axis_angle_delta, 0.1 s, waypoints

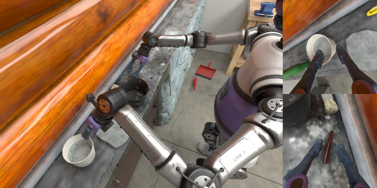R 670 49 37, 34 50 -80, 88 -47 8, 37. L 617 497 124, 50 23 -84, -10 -94 -32, 33. Camera 301 676 663, 30 -59 -75, -91 -41 -5

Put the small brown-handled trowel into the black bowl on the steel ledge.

right position: 0.1 0.3 -1.9; rotation: 0.00 0.00 -1.00 0.5
left position: 0.0 0.0 0.0; rotation: -0.26 0.96 0.13 0.2
